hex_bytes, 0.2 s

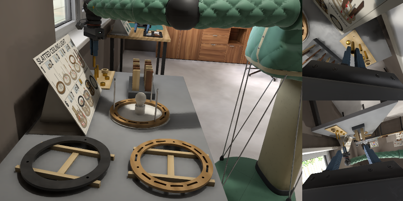R -42 286 1740, -8 42 -90, 100 -1 -9, 66. L -247 323 1236, 0 100 0, -67 0 75, 12. Camera 1259, 3 41 91, 100 -8 0

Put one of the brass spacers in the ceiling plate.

8027FB80380080080065A80D69F648800800800EC1
